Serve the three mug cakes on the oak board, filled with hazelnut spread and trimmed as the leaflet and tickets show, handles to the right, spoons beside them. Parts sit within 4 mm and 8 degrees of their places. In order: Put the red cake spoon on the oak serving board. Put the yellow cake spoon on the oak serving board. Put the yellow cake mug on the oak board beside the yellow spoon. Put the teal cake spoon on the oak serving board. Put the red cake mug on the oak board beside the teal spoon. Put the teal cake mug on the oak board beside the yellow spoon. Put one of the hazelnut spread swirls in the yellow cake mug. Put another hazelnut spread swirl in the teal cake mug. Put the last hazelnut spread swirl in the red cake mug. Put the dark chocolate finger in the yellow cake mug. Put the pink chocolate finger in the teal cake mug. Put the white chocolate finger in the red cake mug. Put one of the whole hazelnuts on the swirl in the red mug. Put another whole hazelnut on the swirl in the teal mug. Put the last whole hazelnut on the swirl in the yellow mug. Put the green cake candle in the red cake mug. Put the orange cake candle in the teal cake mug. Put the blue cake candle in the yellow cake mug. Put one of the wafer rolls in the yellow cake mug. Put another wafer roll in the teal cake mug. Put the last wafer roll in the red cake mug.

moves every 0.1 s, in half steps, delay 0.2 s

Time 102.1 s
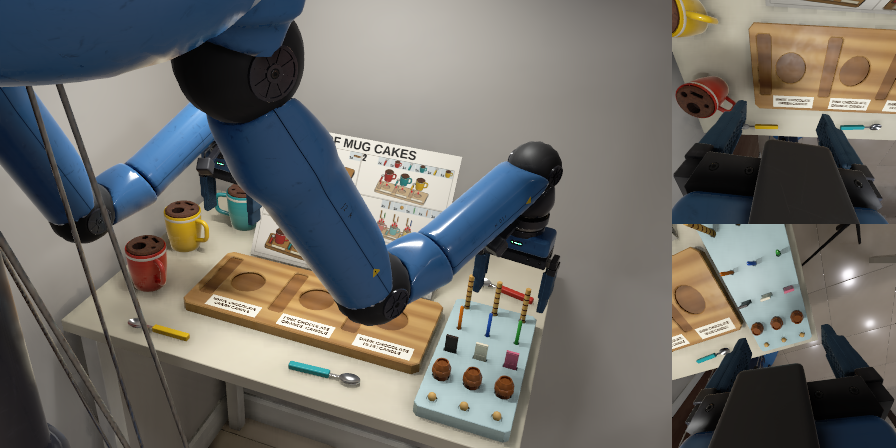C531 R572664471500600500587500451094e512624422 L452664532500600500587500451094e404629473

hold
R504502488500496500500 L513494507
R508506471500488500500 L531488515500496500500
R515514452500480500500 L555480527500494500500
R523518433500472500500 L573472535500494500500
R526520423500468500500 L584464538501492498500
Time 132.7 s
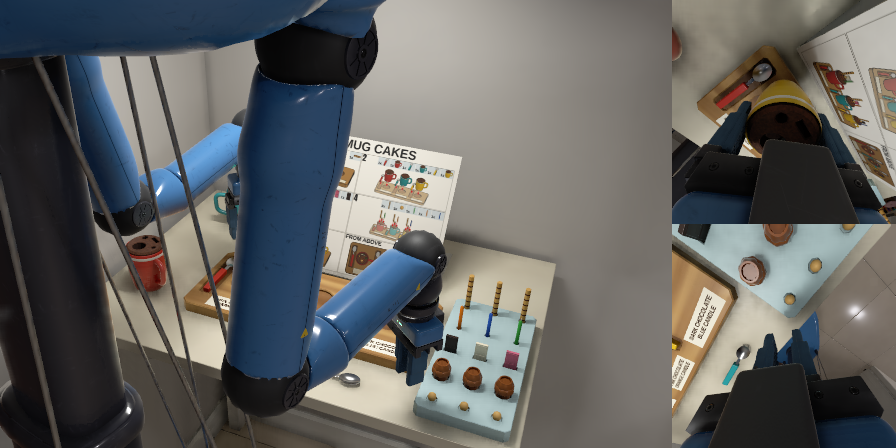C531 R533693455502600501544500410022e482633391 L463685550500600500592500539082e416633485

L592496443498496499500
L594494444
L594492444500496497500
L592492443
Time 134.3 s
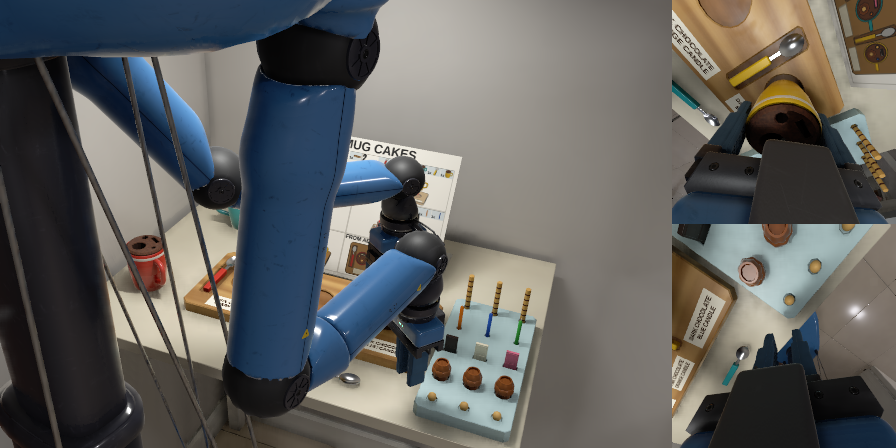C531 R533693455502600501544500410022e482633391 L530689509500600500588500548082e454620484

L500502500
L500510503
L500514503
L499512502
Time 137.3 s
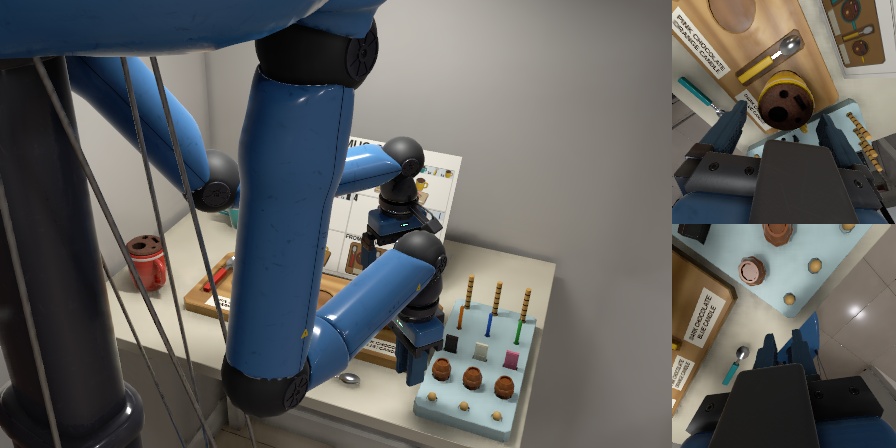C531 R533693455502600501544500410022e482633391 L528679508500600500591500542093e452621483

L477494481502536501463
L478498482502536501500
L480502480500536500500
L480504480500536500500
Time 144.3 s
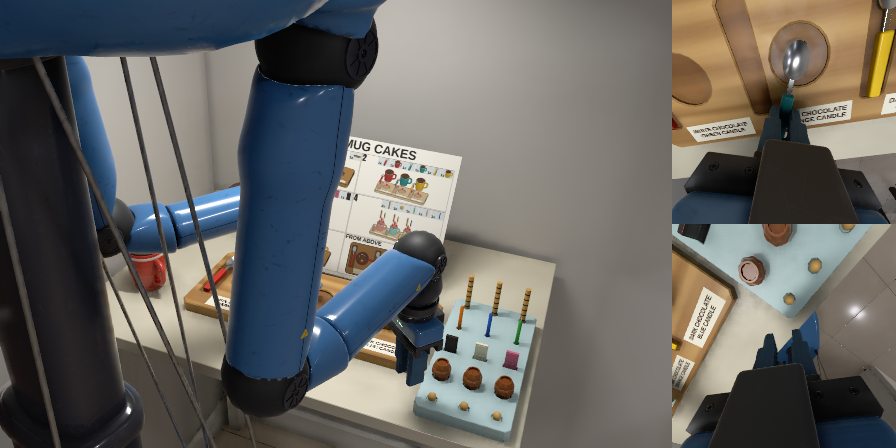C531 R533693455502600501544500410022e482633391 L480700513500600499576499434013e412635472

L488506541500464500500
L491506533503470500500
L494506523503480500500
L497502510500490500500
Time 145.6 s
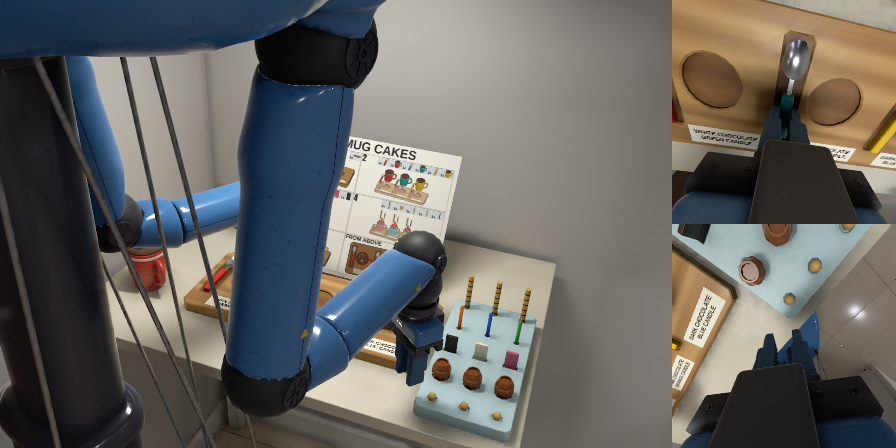C531 R533693455502600501544500410022e482633391 L477704523500600500593500464013e414635475

L500504500
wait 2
L500500500500500500540
L500500500500500500540
L500500500500500500540
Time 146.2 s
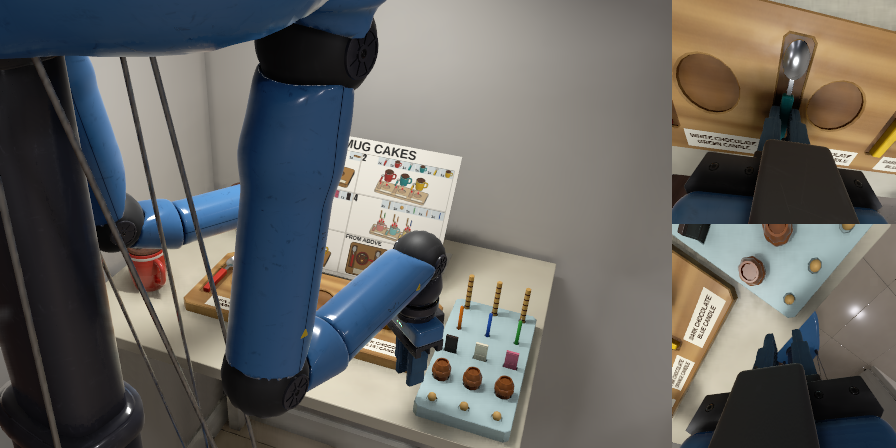C531 R533693455502600501544500410022e482633391 L477706523500600500593500464013e414635475

L500500500500500500540
L500500500500500500540
L500500500500500500540
L498500499500500500540
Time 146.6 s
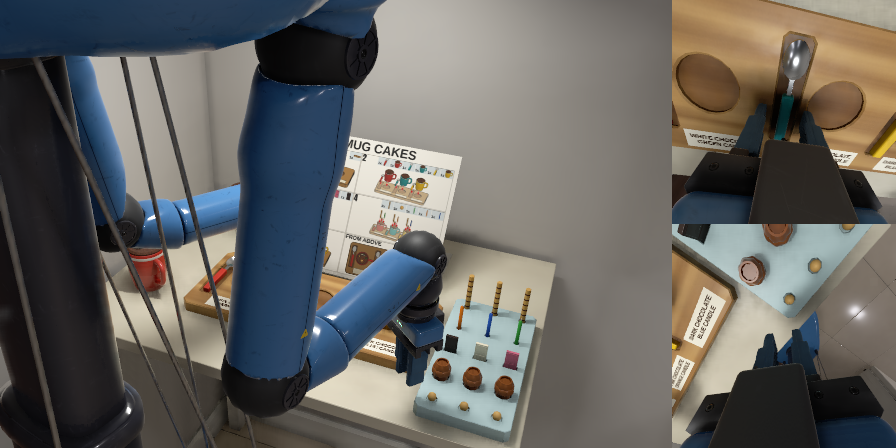C531 R533693455502600501544500410022e482633391 L477706523500600500593500464052e414635475

L498500499500500500540
L500500500500500500528
hold
hold
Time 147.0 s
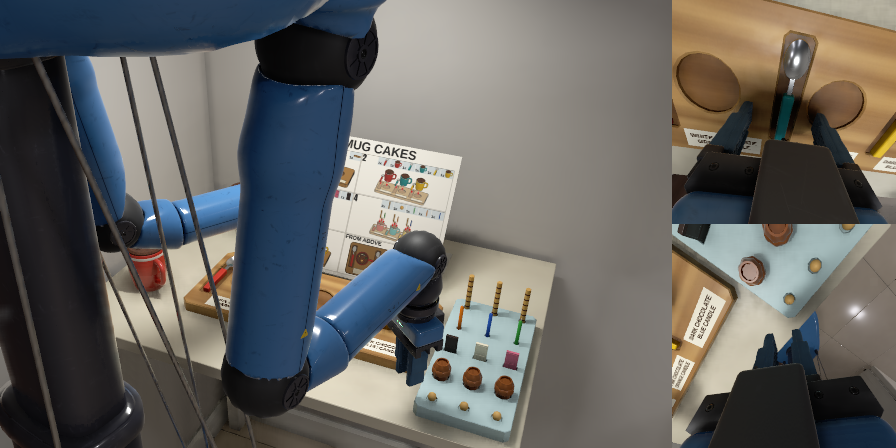C531 R533693455502600501544500410022e482633391 L477706523500600500593500464087e414635475

hold
L500496500
L494480501
L486464502
L463460508500498500500
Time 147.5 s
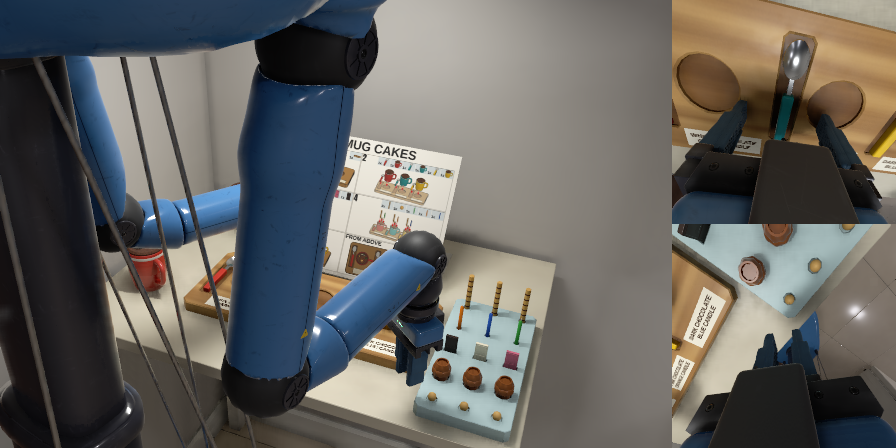C531 R533693455502600501544500410022e482633391 L477705523500600500593500464093e414635475

L435464515500496500500
L414466520500496500500
L403466522502496501500
L399464524502496501500
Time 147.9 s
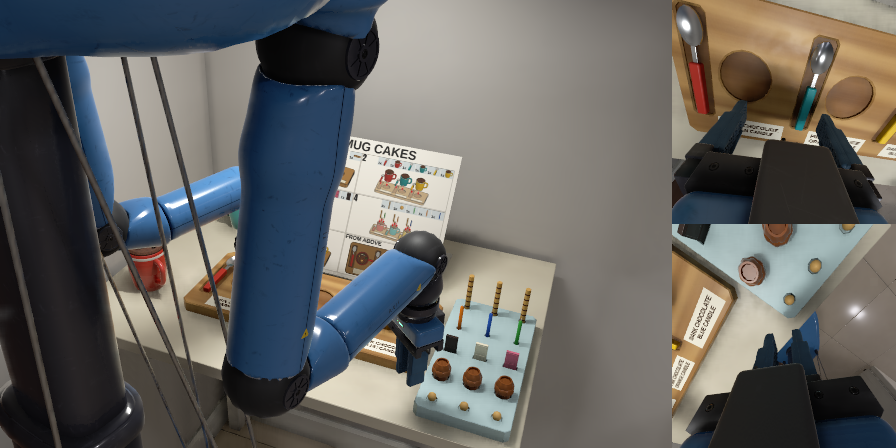C531 R533693455502600501544500410022e482633391 L466697526500600500594499465093e409635472

L399462524500496500500
L398462525499494502500
L398466525500494503500
L398470525500496503500
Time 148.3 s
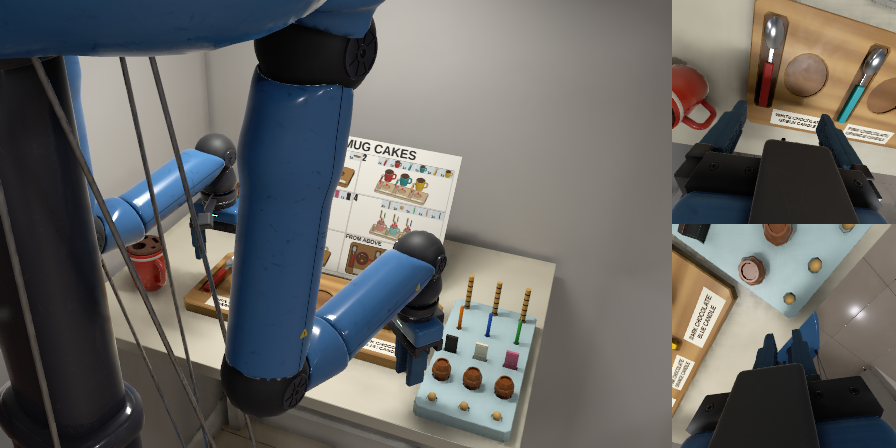C531 R532693455502600501544500410022e482633391 L444688531501600500595499468093e402635464

L395476526500496503500
L393486526500494503500
L395498526500494503500
L416504521500496503500
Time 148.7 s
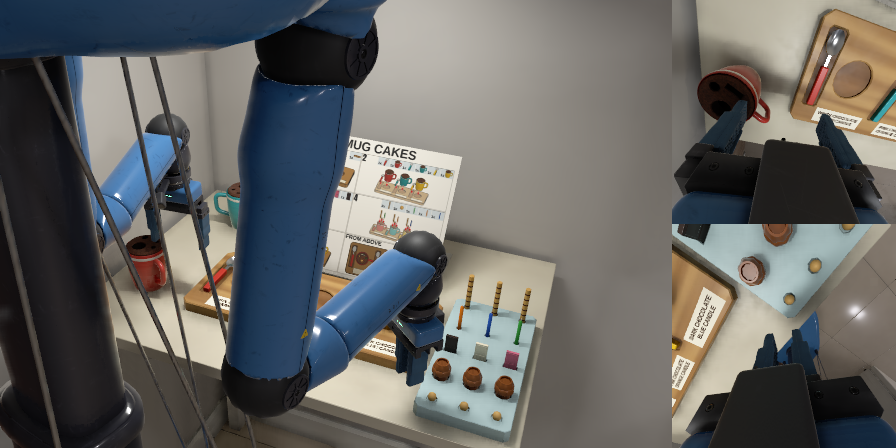C531 R533693455502600501544500410022e482633391 L421682537501600500596499472093e403635460

L441504514
L470502508
L490500503
L499500502500498500500
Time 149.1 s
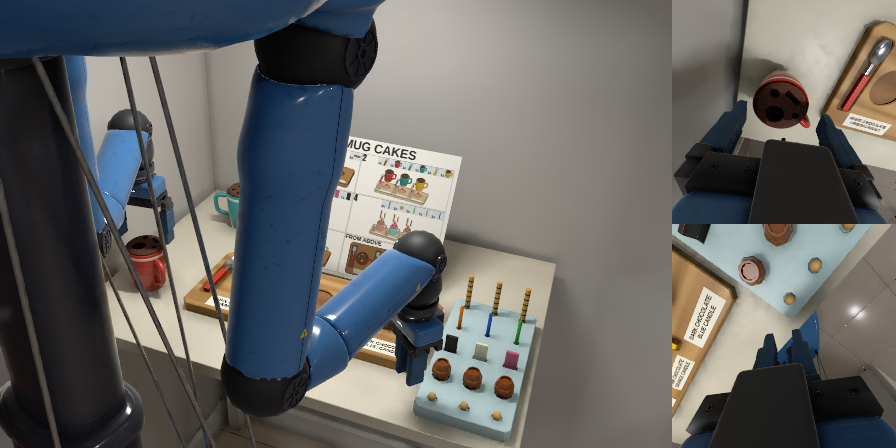C531 R532693455502600501544500410022e482633391 L405683540500600500597500474093e405635461

hold
hold
L500518500
L500536500
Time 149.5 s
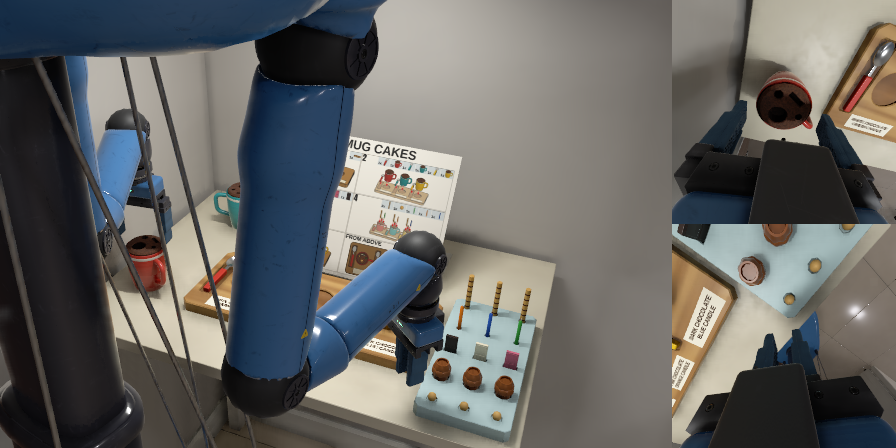C531 R533693455502600501544500410022e482633391 L405683541500600500597500475093e405635461

L500544500
L500546500
L500542500
L500536500
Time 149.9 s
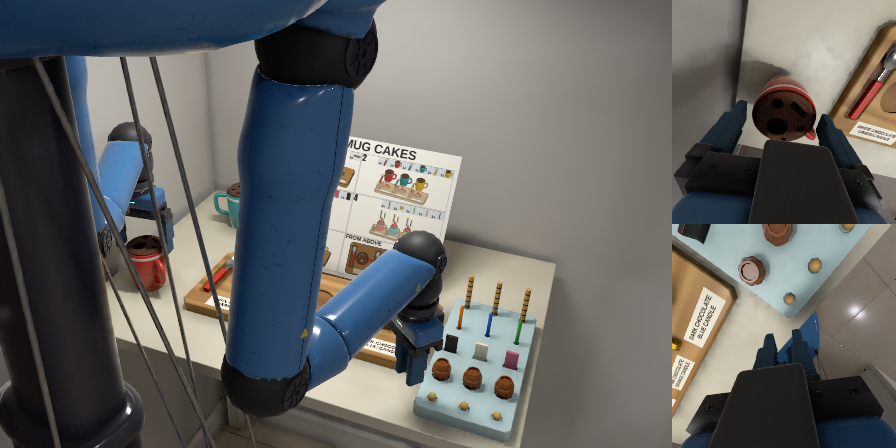C531 R533693455502600501544500410022e482633391 L405691541500600500597500475093e405635461

L500520500
hold
hold
hold
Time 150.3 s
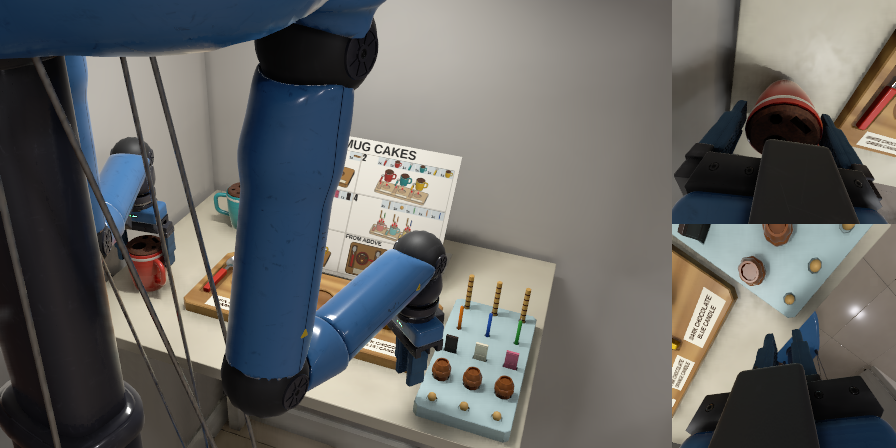C531 R533693455502600501544500410022e482633391 L405697541500600500597500475093e405635461

hold
L500500500500502500481
hold
hold
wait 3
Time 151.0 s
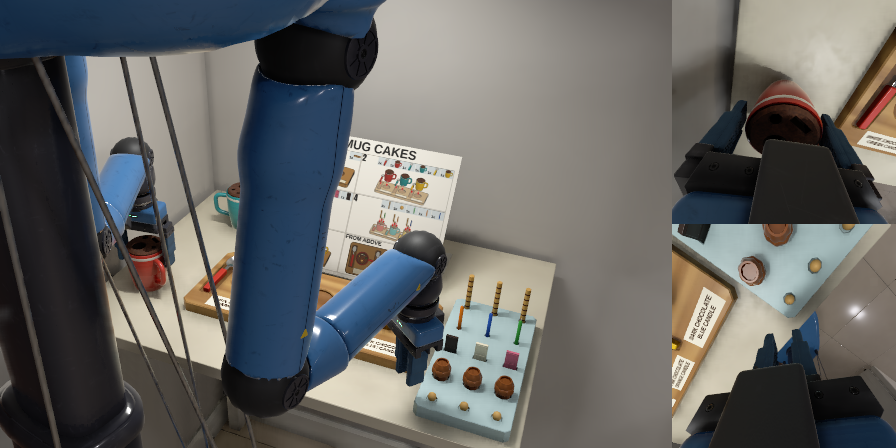C531 R533693455502600501544500410022e482633391 L405697541500600500597500474093e405635461

hold
hold
L501490498
L504474498500498500500
L516464499500494500500
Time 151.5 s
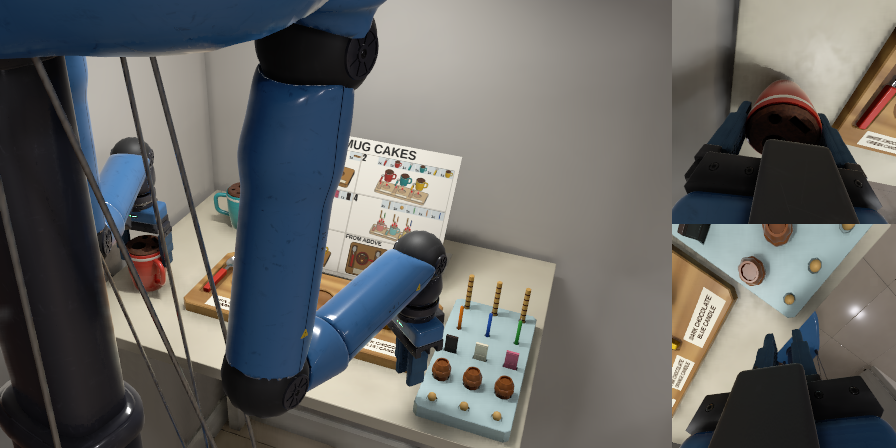C531 R533693455502600501544500410022e482633391 L405697541500600500597500474083e405635461

L533466499500492500500
L554472497500486500500
L576474493500480500500
L591474494500476500500
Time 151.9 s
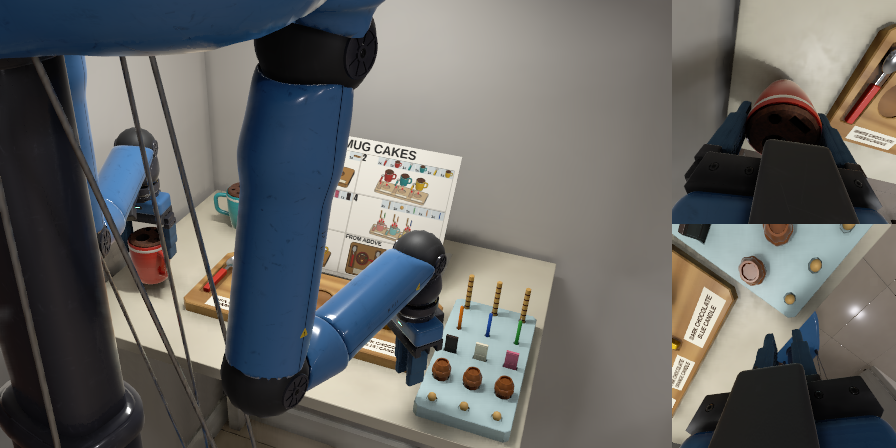C531 R532693455502600501544500410022e482633391 L409691540500600500598500478083e405635461

L595474494500476500500
L596478493501474498500
L597486491500474497500
L597496491500474497500
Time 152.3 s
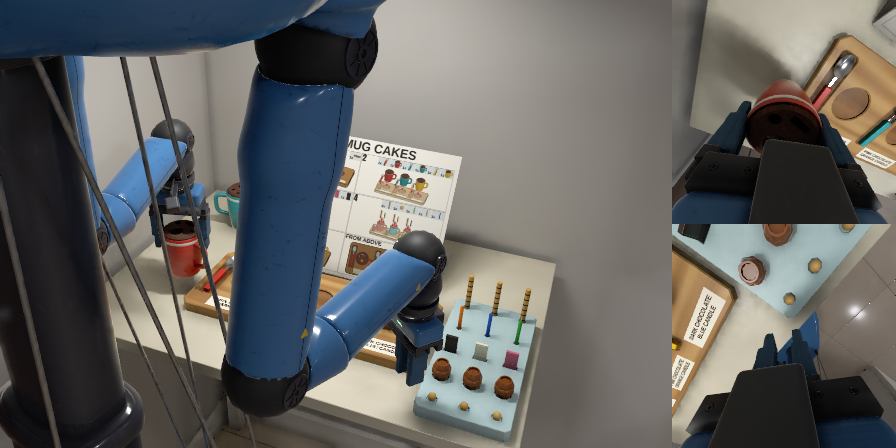C531 R533693455502600501544500410022e482633391 L427686539499600500600501495083e404635463

L596506493500474500500
L582512495500478500500
L560518499500484497500
L534516500500488497500
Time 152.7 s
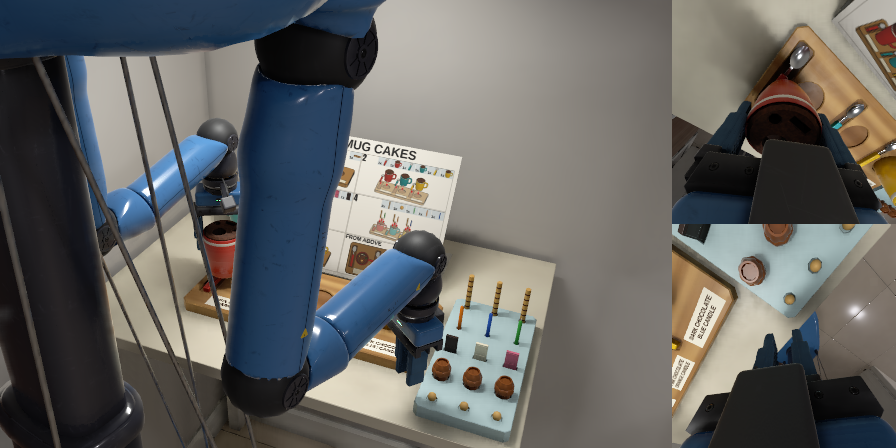C531 R533693455502600501544500410022e482633391 L449686537499600500599501515083e406635470

hold
hold
hold
hold
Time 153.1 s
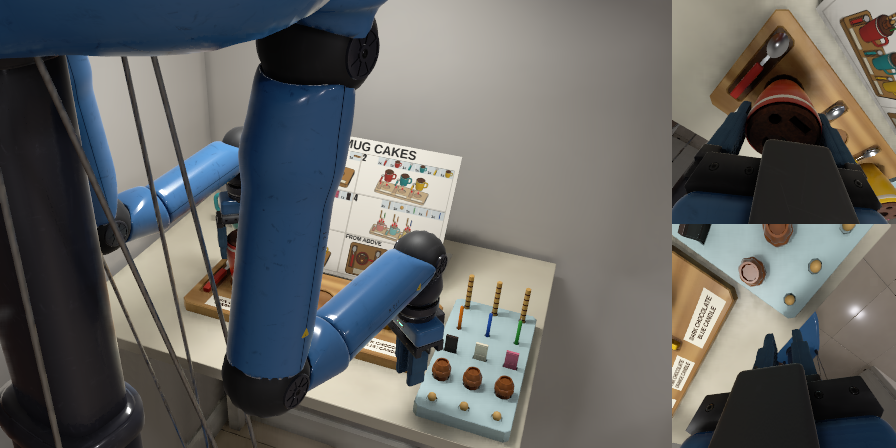C531 R533693455502600501544500410022e482633391 L457689537500600500597500524083e409635473

L500506500
L500514500500502500500
L500514500
L500510500
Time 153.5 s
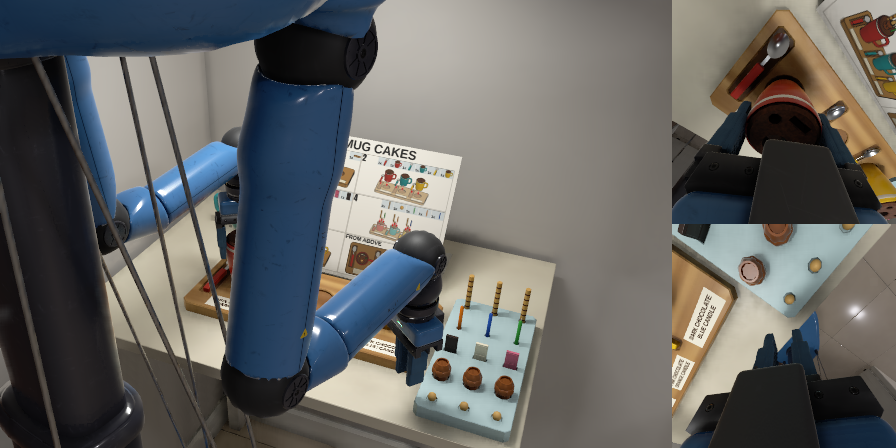C531 R533693455502600501544500410022e482633391 L457689537500600500597500524083e409635473

L501508498
L501506498
L500502500
hold
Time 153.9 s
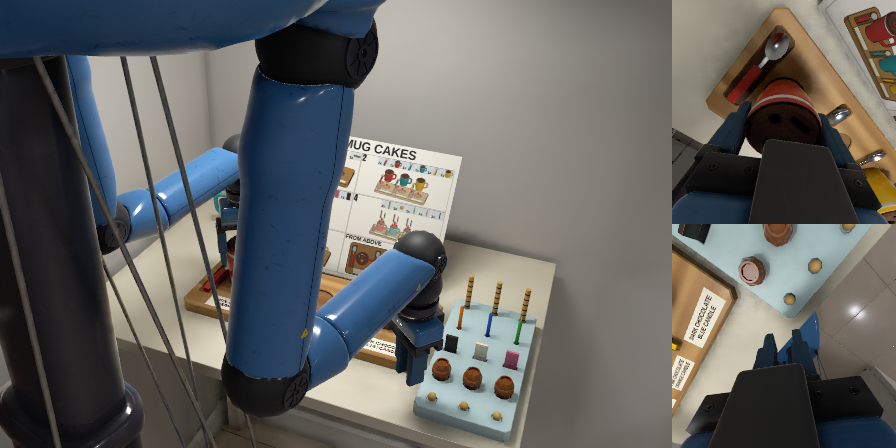C531 R533693455502600501544500410022e482633391 L457693537500600500597500523083e409635473

hold
L500502500500500500511
hold
hold
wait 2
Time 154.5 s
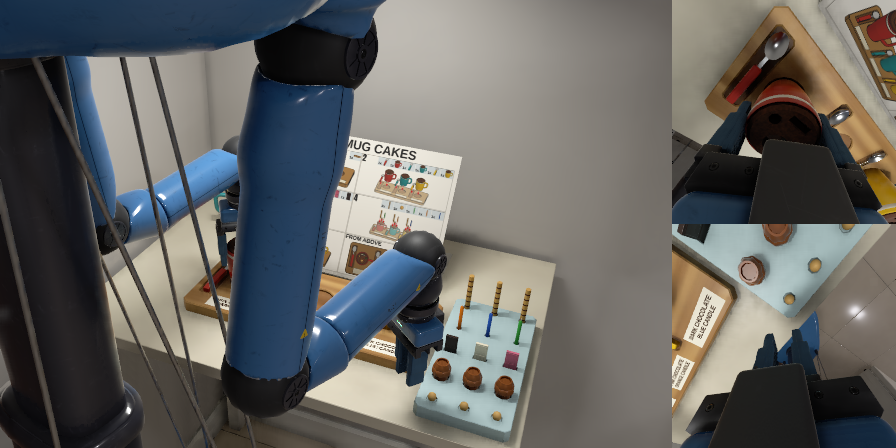C531 R532693454502600501544500410022e482633391 L457693537500600500597500523083e409635473

L500500500
L500486500
L498464499
L498450503500502500500
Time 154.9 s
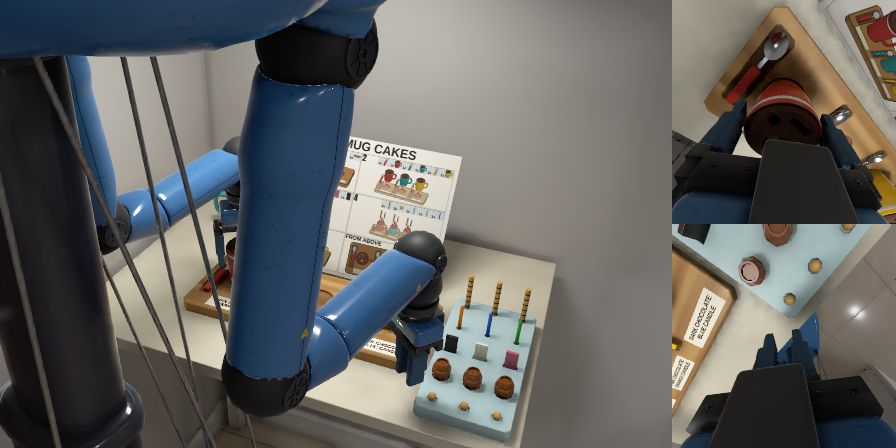C531 R533693455502600501544500410022e482633391 L457693537500600500597500523094e409635473

L497452510502508501500
L497462525502516501500
L494474540502526501500
L494484550503532500500
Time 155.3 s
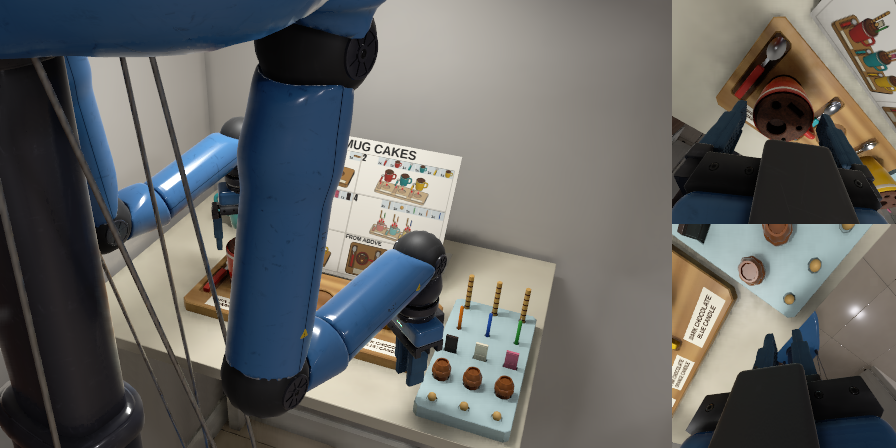C531 R533693454502600501544500410022e482633391 L457683539500600501598500519094e410635474

L492492553503534500500
L488498555504536501500
L486498557504536501500
L488498555504536501500
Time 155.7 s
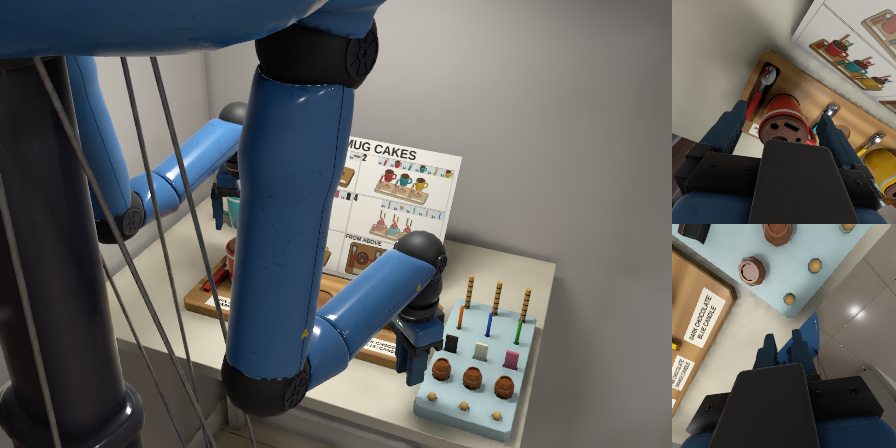C531 R533693455502600501544500410022e482633391 L455680550501600502600500494094e413634480

L489500556504536501500
L489500556504536498500
L489500556504536498500
L489500556504536498500
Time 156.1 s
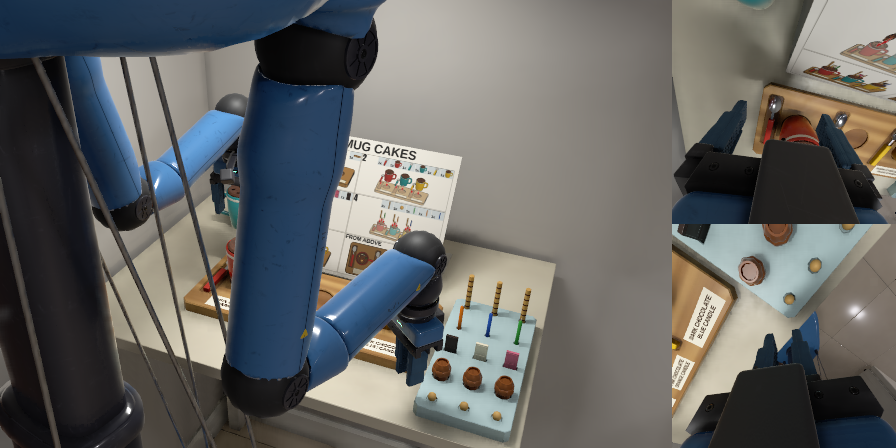C531 R533693455502600501544500410022e482633391 L452680562502600505594500467094e415633488

L489500556503536500500
L488500555503536500500
L489500553504536498500
L490502555504536498500
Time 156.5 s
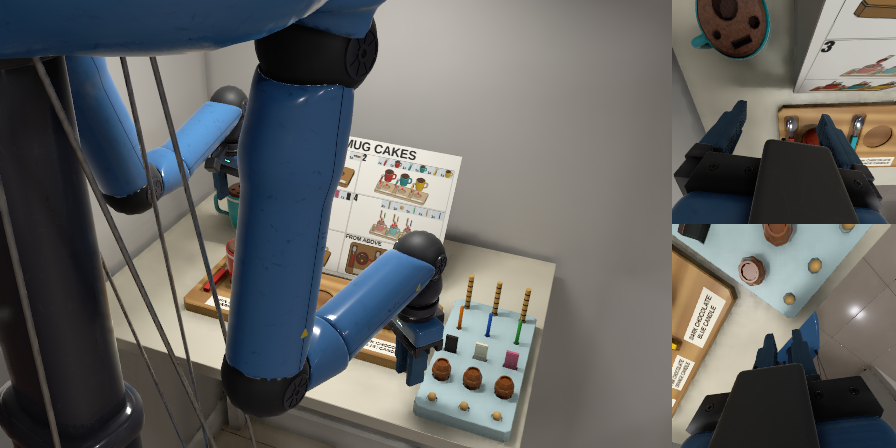C531 R533693455502600501544500410022e482633391 L450681575505600506581500442094e417630496

L490502555504536498500
L492500556502536497500
L495502555502536497500
L499502556502536497500
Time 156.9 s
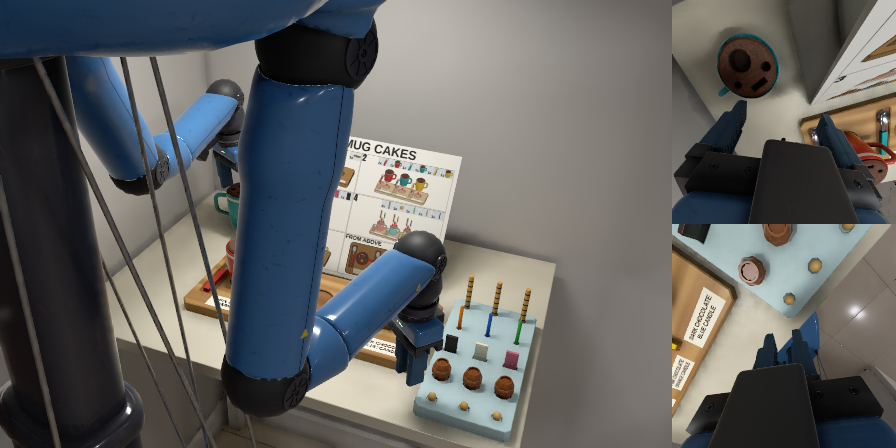C531 R533693455502600501544500410022e482633391 L448681587508599506562500421094e418626506

L501502557502534497500
L504502550501530498500
L506502536501524498500
L505502523503514500500
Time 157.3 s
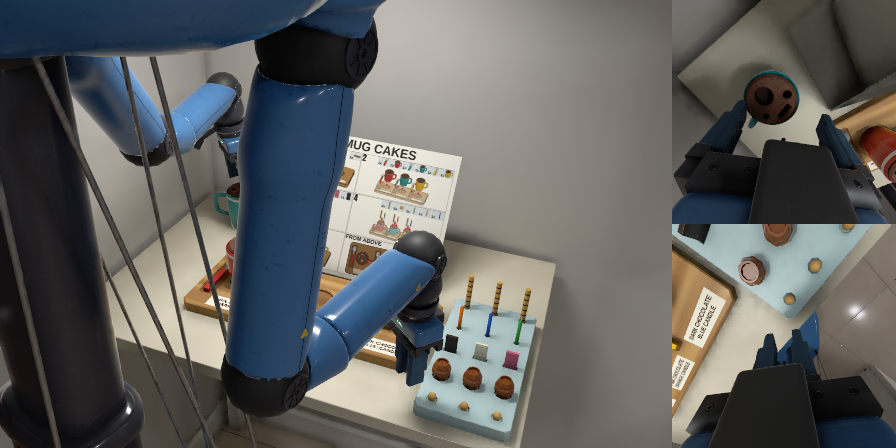C531 R533693455502600501544500410022e482633391 L448682600512599505539499408094e419619518

L502500511503506500500
hold
hold
hold
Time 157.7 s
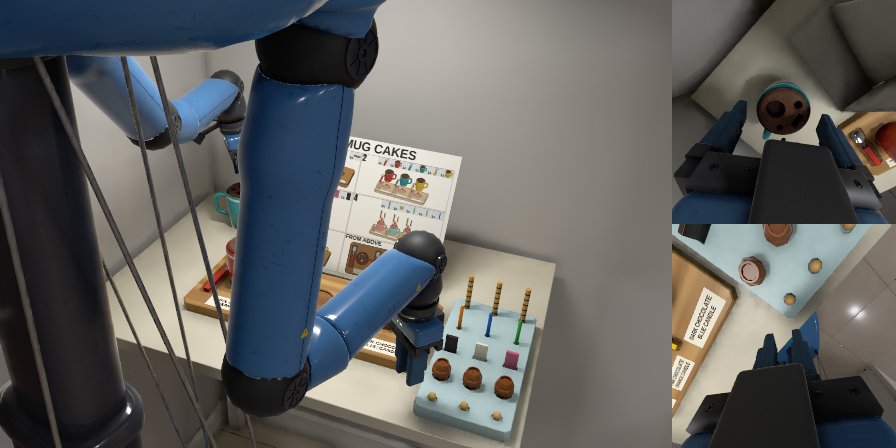C531 R533693455502600501544500410022e482633391 L449682604513599504529500404094e420614525

L500518497
L500538497500498500500
L500546500
L500546500
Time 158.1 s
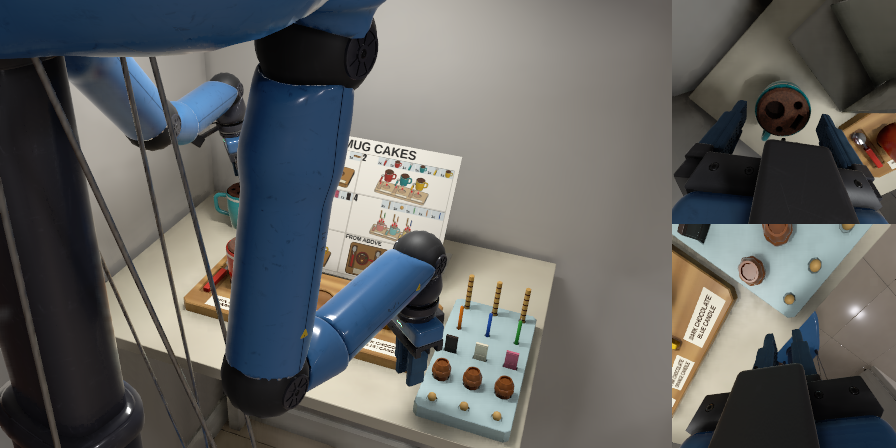C531 R533693455502600501544500410022e482633391 L448685604513599504530500404094e420614525

L500542500
L500536500
L500520500
L500506500
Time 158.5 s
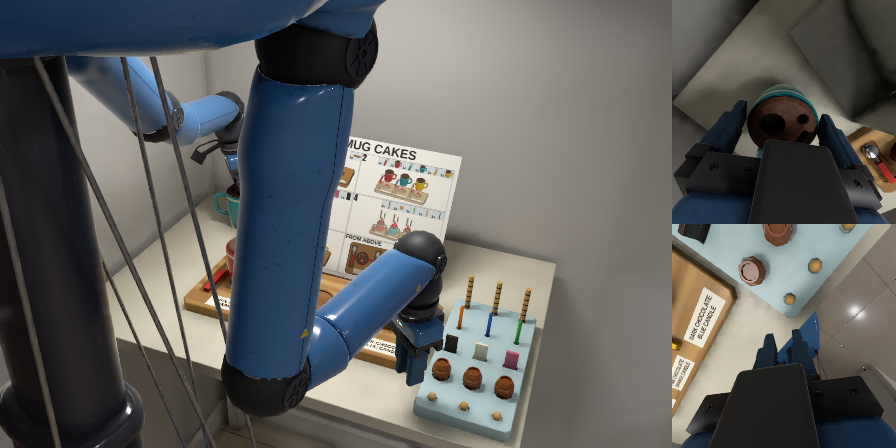C531 R533693455502600501544500410022e482633391 L448695604513599504530500405094e421612527

hold
hold
L498498499500500500481
hold
L500500500
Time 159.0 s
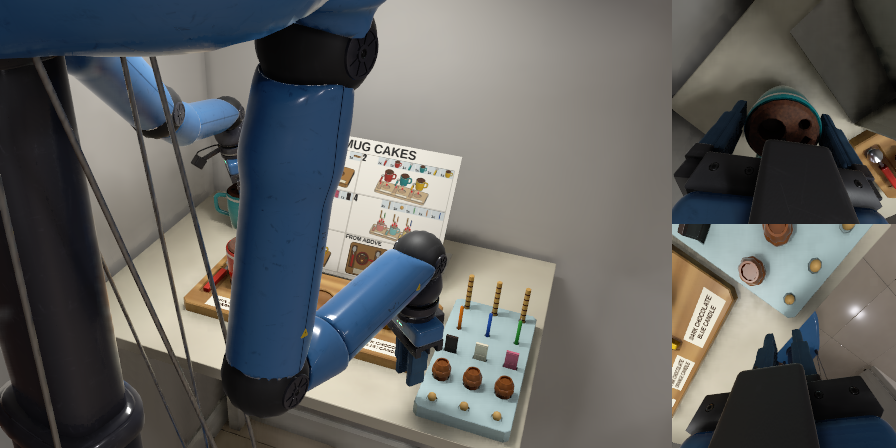C531 R533693455502600501544500410022e482633391 L448697604513599505530500405094e421610529

hold
hold
hold
L501496498
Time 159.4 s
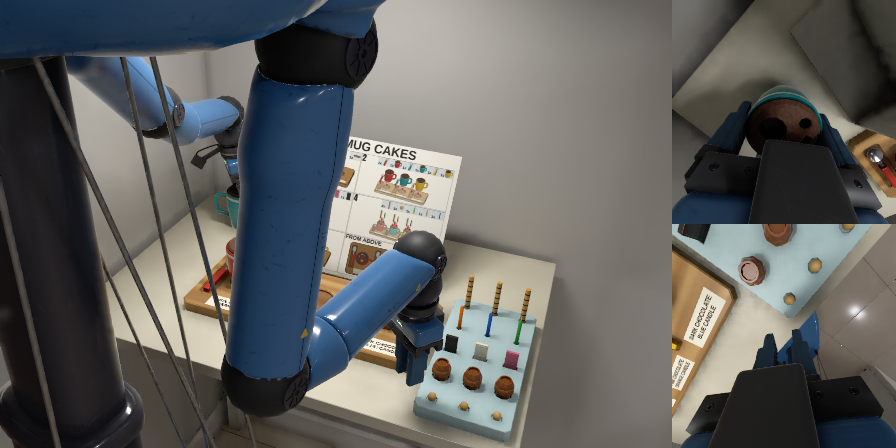C531 R533693455502600501544500410022e482633391 L448697604513599504530500405083e421610529

L500480497500496500500
L497462493500492500500
L494454481500482500500
L490456466500472500500
L489460460500468500500
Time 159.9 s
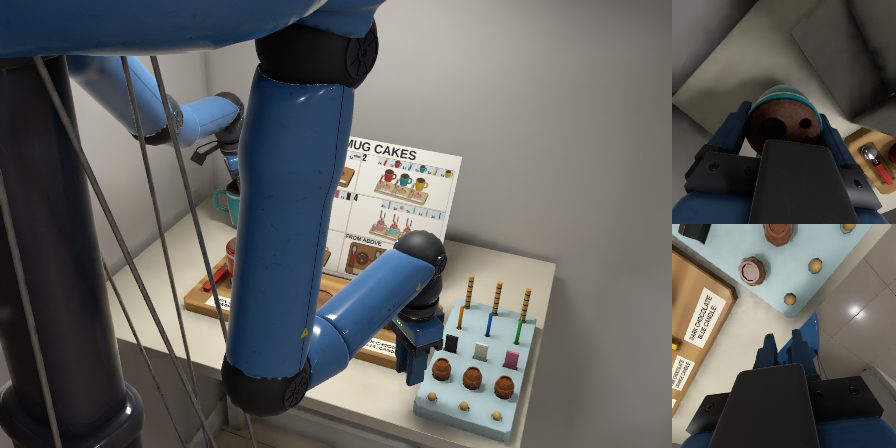C531 R533693455502600501544500410022e482633391 L448693603513599505533500406083e421613526

L490466459500464500500
L492470460500462500500
L493472458500464500500
L496472460500464500500
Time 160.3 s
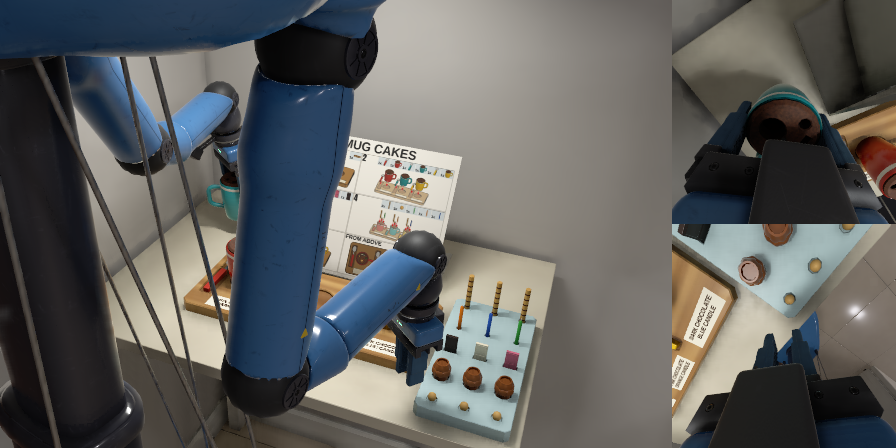C531 R533693455502600501544500410022e482633391 L446685595511599508555500416083e418622513

L498474462498462499500
L502474462498462499500
L506474465500464500500
L510474465500464500500
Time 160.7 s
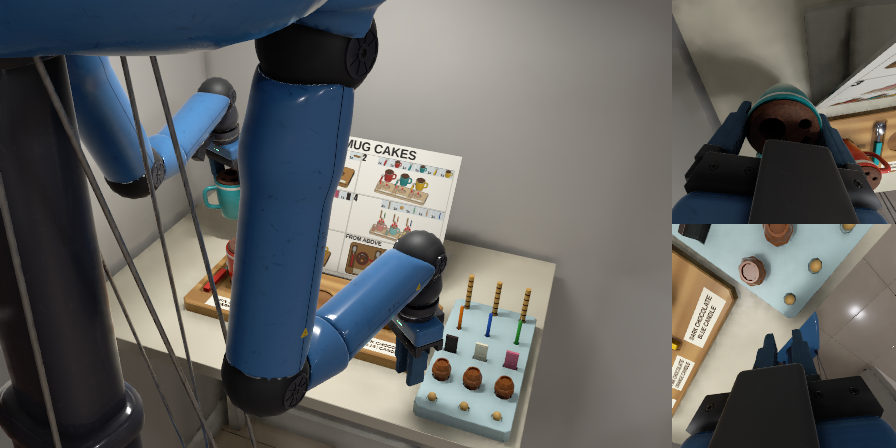C531 R533693455502600501544500410022e482633391 L445679586509599511577500436082e416628503

L513476465500464500500
L518478468500464500500
L522480469500462500500
L528482471500462500500
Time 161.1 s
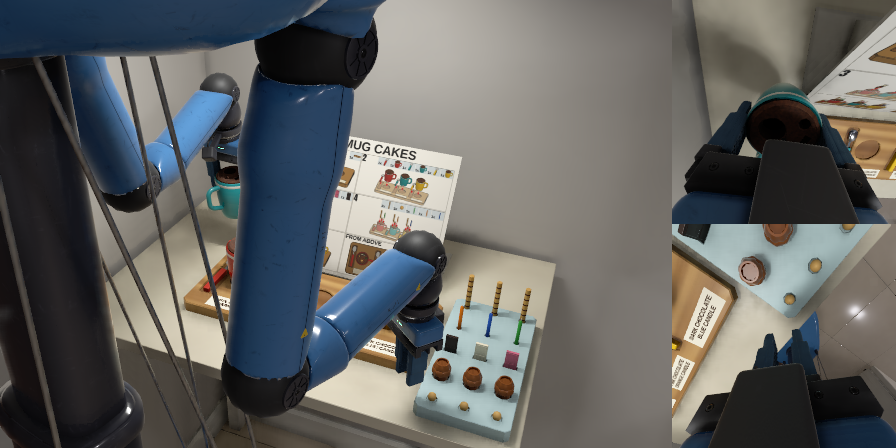C531 R533693455502600501544500410022e482633391 L447674578506599513591500460082e416630497

L531486471500464500500
L534488473498464499500
L539490474500462500500
L540492475500462500500
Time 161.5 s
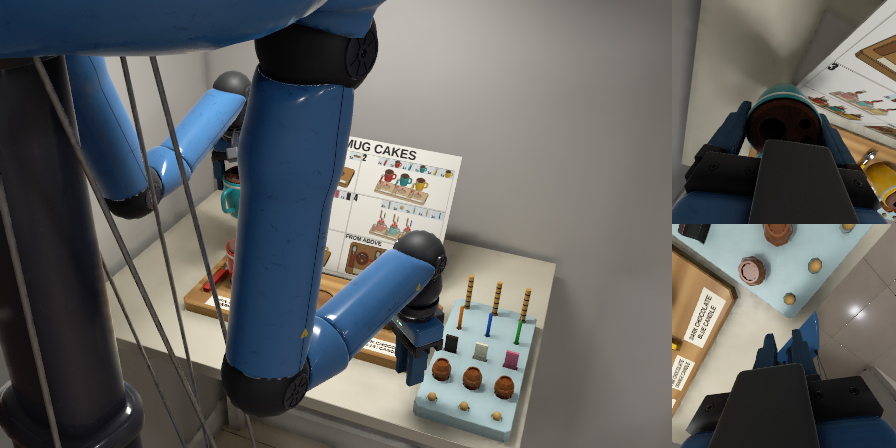C531 R533693455502600501544500410022e482633391 L453671572501599514599500487082e418631494

L540496472500464500500
L541500470500464500500
L543502471500464500500
L541504470500464497500
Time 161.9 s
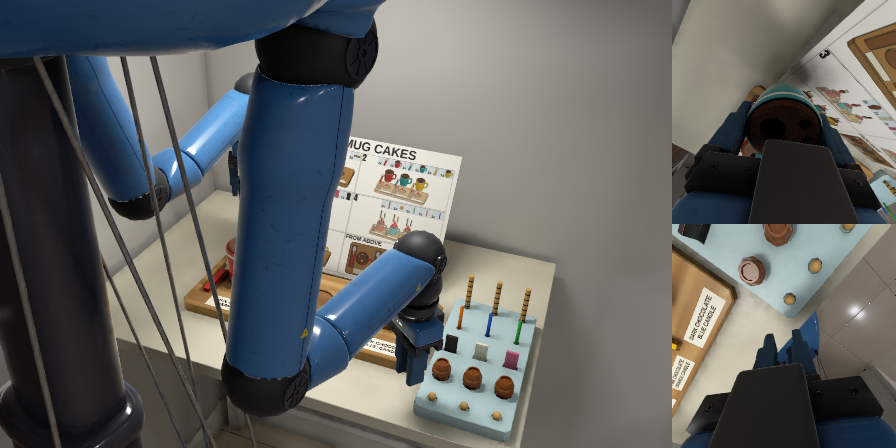C531 R533693455502600501544500410022e482633391 L461670566497599514599501516082e421631493

L541508468500464497500
L538510464500462500500
L536512464500462500500
L534514463500464500500
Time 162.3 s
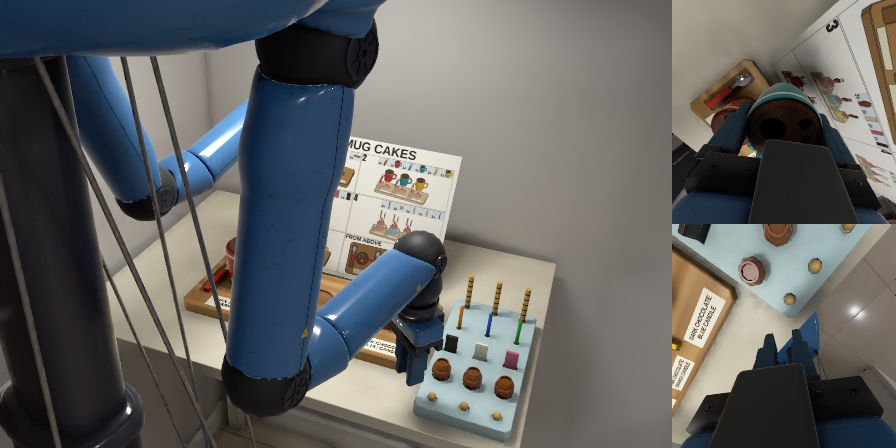C531 R533693455502600501544500410022e482633391 L471671559494599512590500543082e424630492

L534516460500464500500
L532518459500462500500
L530518458501462498500
L527518455498464499500
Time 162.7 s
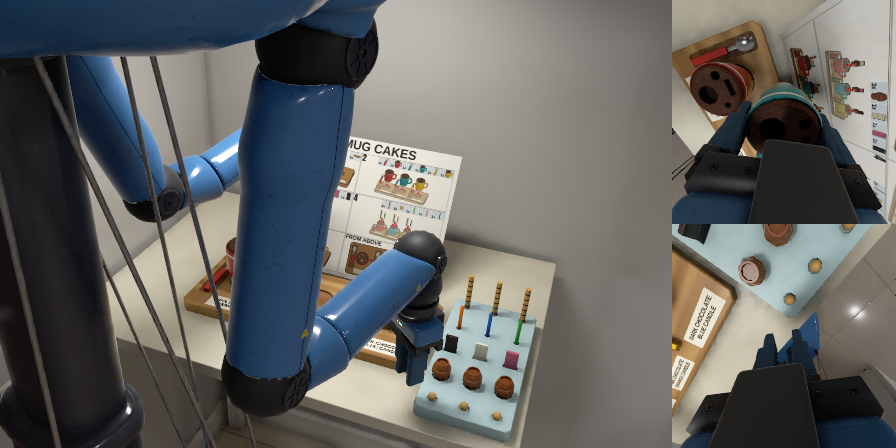C531 R533693455502600501544500410022e482633391 L478675551490599510574500567082e428630490

L524520456498464499500
L524518456500462500500
L523518455500462500500
L523518455500464500500
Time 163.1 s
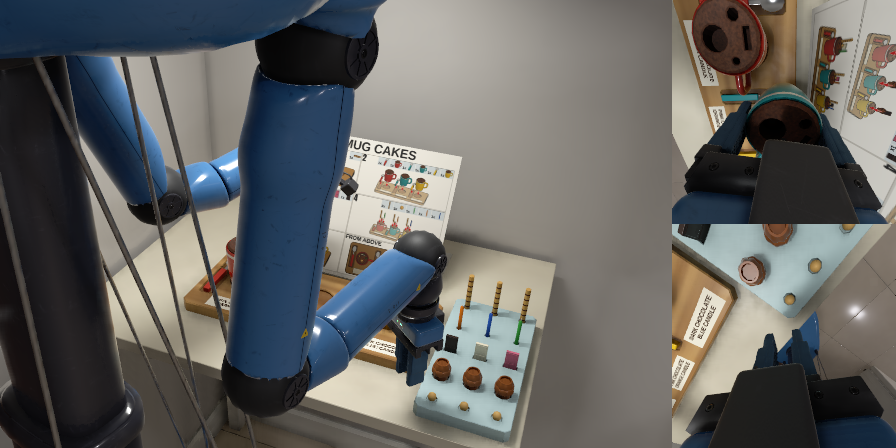C531 R533693455502600501544500410022e482633391 L485680542488599507552500585082e430630488

L521518454500464500500
L517516453500464500500
L514516453500464500500
L512514462500470500500
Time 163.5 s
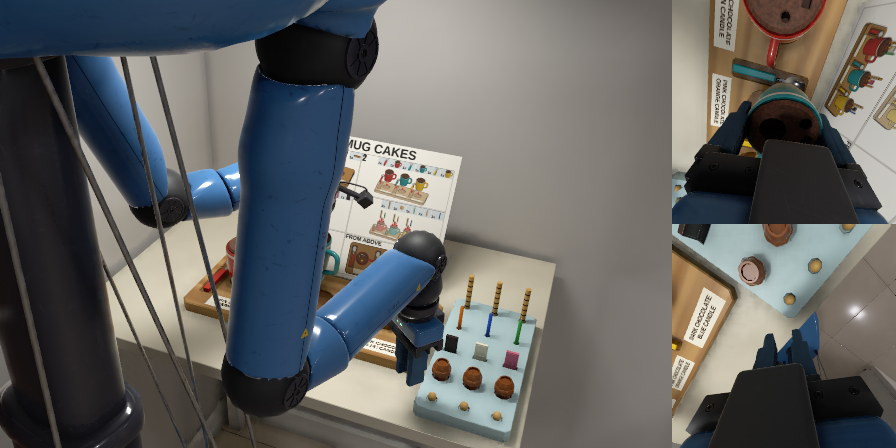C531 R533693455502600501544500410022e482633391 L490685532486599503526500597082e431630485

L507510473500480500500
L503502485500490497500
hold
L499496502500500500500
